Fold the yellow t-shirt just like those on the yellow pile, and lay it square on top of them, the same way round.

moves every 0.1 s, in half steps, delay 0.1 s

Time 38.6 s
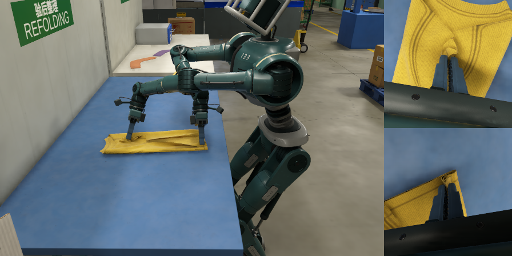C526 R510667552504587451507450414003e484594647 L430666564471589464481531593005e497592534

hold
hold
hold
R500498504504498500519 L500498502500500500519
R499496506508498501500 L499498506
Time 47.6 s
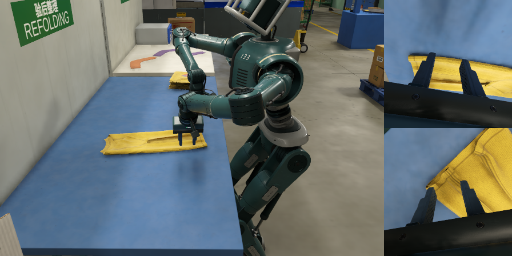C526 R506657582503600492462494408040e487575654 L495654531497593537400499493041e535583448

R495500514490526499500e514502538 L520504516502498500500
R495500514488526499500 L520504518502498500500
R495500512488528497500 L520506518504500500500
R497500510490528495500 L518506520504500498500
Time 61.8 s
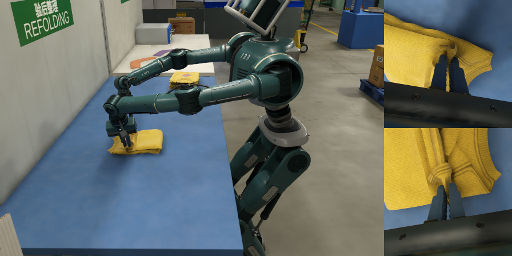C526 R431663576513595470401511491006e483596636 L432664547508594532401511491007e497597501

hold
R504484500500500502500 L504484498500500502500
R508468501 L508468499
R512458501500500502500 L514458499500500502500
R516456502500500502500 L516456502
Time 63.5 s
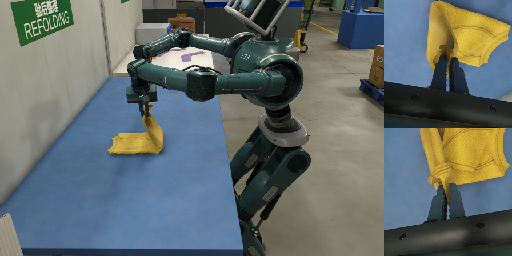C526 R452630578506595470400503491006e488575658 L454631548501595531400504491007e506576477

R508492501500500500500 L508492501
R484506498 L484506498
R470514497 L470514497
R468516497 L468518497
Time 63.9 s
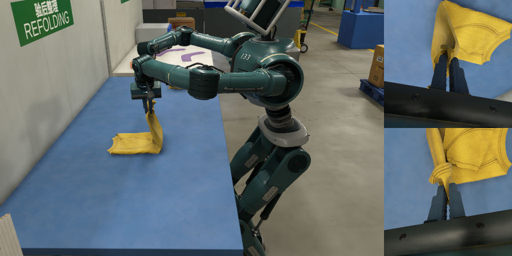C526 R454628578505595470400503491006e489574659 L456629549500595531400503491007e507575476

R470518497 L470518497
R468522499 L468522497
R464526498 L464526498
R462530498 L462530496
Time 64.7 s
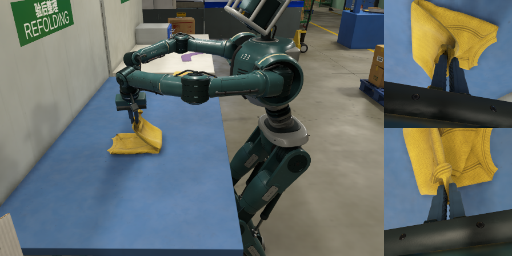C526 R439639576506595469400503491006e485581650 L441640547500595531400503491007e501582485

R464542498500500502500 L464542496
R466542498 L466544497500500502500
R472542497502500504500 L470542499
R474540497 L474540497500500504500
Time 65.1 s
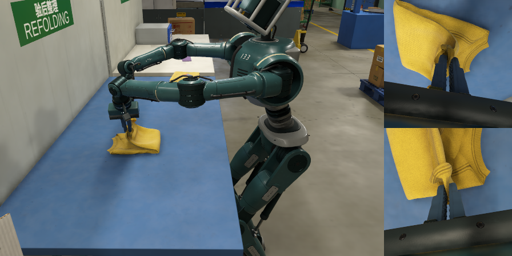C526 R431648576506595469400503491006e483587644 L434648547500595531400503491007e498588492

R478540500 L478538498
R482536498500500502500 L482538498
R486534499 L484536498500500502500
R486532501500500502500 L488532499
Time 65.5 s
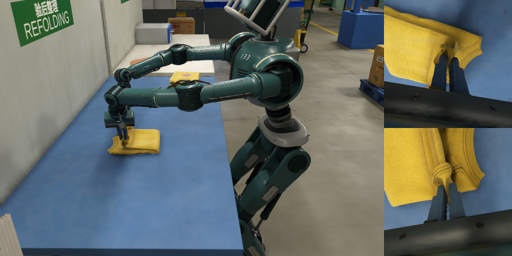C526 R427656575504595470400501491006e483592638 L429657546499595531400502491007e497593498

R488532501500500504500 L490530499500500502500
R492528499 L490528499
R496518500 L494518499500500502500
hold
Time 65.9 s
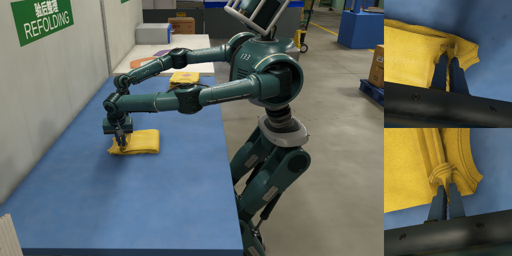C526 R424663575502595469400500491006e483596635 L426663546498595531400500491007e497597502

L500500498
hold
hold
R496498500500500504524 L496498500498500504523
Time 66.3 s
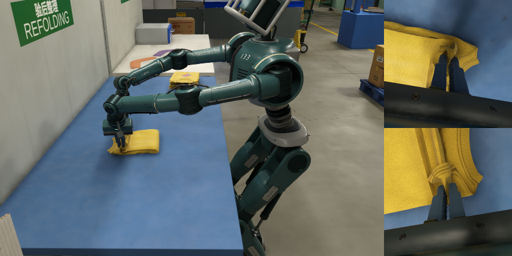C526 R424663575502595469400499491006e483596635 L426664546497595531400500491007e497597502

R494496499499500506500 L492496499497500508500
R490496499499500510500 L490496499499500512500
R488498499499500514500 L490498499499500514500
R490498499499500514500 L490498499499500514500
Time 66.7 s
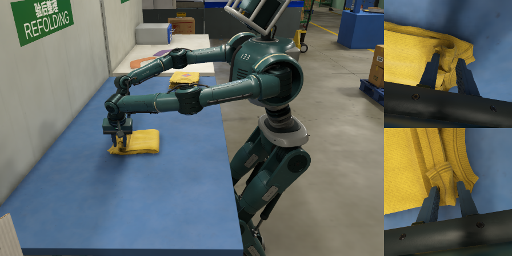C526 R423663575497595469401494491030e483596636 L425664546491595530401493491030e497597500

R492496499499500512500 L490496501499500512500
R494498501499500508500 L494498499499500508500
R498500500
hold
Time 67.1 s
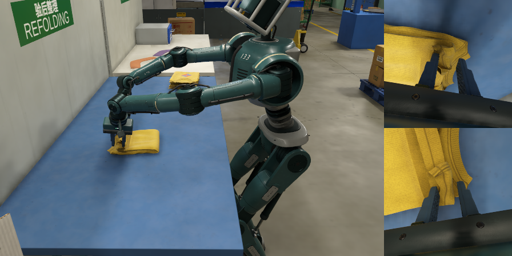C526 R421662575490594468401486491030e483595639 L423663546484594529401486491030e498596496

hold
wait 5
R492500499500500504500 L494500501502500504500
R484500498499500508500 L486502501501500508500
R480502498499502510500 L480502498501500510500
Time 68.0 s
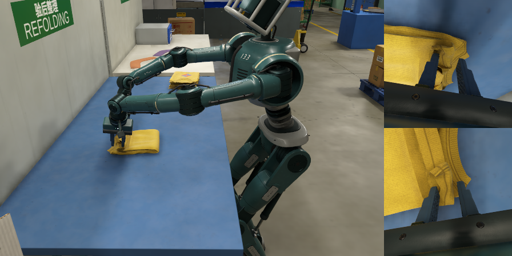C526 R420662575488594468402484491030e483595639 L422663546482594530402484491030e498596496

R478502498499500510500 L476502500499500510500
R476502498501500510500 L476502498499500510500
R474500497501500510500 L476502498499500510500
R474500497499500510500 L474502495499500508500
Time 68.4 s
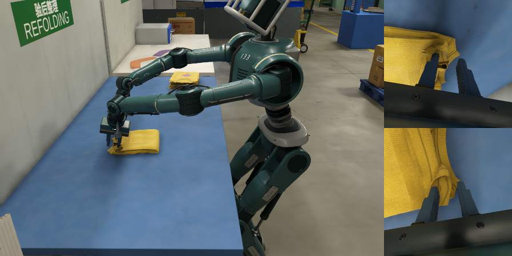C526 R415663574481593468403477492030e483595638 L417664546475592529403477492030e497597497

R474500497499500510500 L474500497499500508500
R474502499499500508500 L474500499499500508500
R476500498499500506500 L474500497499500506500
R478500498499500506500 L478500500499500506500
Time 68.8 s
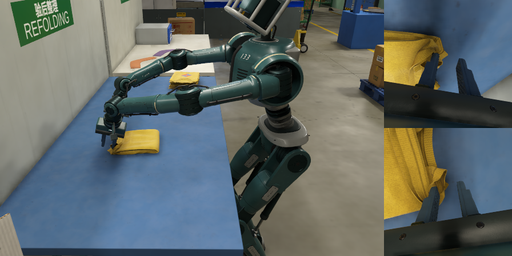C526 R410663574476591467404472492030e483597635 L412664545470591529404472492030e497598501

R480498498 L480498498
R482492500500500504500 L482492498500500504500
R484486498500500504500 L486488499500500504500
R490480499500500502500 L490480499
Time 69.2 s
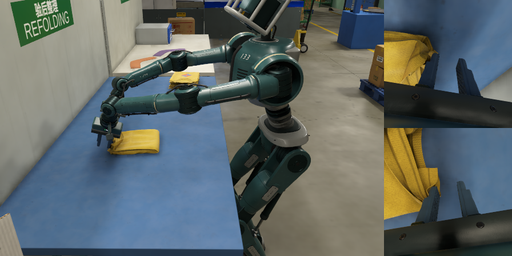C526 R406662574473590467405468492030e483597631 L408663545468590529405469492030e496599506

R496478500500500498500 L496478500500500498500
R498484500 L498484500
hold
L500500500
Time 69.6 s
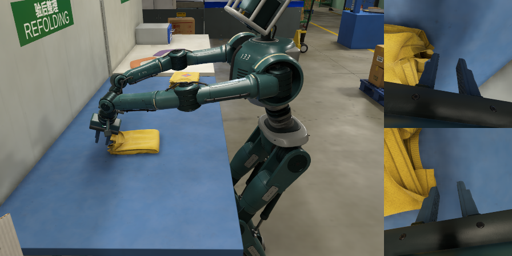C526 R405658573473590467405469492030e483596630 L407659545468590529405469492030e496597508

hold
hold
R504500504498500498500 L508498503
R507500511497500494500 L515496508500498498500
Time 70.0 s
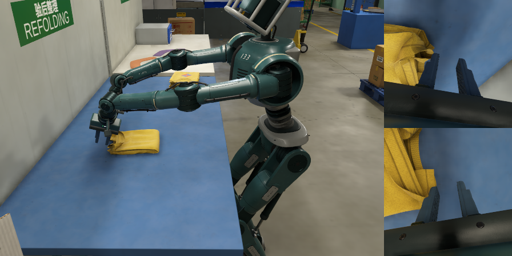C526 R405658573473590467405469492030e483596630 L407659545468590529405469492030e496597508

R510500515497500494500 L519494510
R512500515497498494500 L521494512500500498500
R514500516495498491500 L525494513500500498500
R514500516493498489500 L527496515500500496500
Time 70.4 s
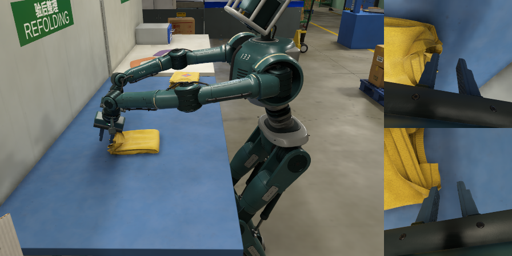C526 R407658576477591465404473492030e483596633 L411658547469591528405470491030e496595502

R514498518493500489500 L528498517e502480482
R516500520495500489500 L530500517500500496500e504480482
R516500520495498489500 L534500518e504486478
R516500518495498489500 L536502520500500496500e504492482
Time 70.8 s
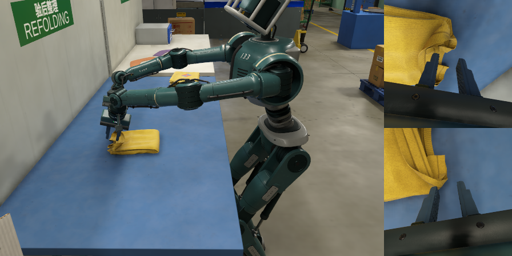C526 R410658580485590460402480492030e483596638 L418658551471591529404473491030e497592498

R514500516495498489500 L534502520e504494484
R515498514495498491500 L532502521500500496500
R511500513495500491500 L528506517
R509498511497500494500 L520506516
